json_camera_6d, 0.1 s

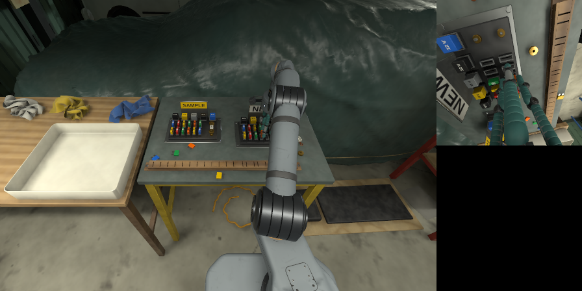R 223 -66 967, -3 66 75, 50 66 -56, 34. Base. Head 0 49. Camera 754, 0 -66 -75
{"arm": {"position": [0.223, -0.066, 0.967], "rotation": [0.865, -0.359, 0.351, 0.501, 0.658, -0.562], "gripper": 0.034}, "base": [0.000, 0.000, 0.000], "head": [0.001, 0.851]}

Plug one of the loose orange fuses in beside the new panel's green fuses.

{"arm": {"position": [0.222, -0.065, 0.967], "rotation": [0.866, -0.359, 0.349, 0.500, 0.658, -0.563], "gripper": 0.025}, "base": [0.000, 0.000, 0.000], "head": [0.002, 0.851]}
